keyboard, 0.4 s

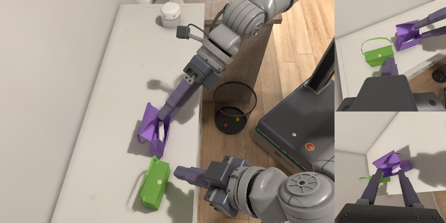R -45 478 295, -65 61 -45, 35 77 54, 41. L -20 483 161, -66 63 40, 52 0 86, 0. Camera 1615, -8 85 53, 100 10 0

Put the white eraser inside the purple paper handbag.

R> d3 f6 w16 k19 e15 l17 L> w2
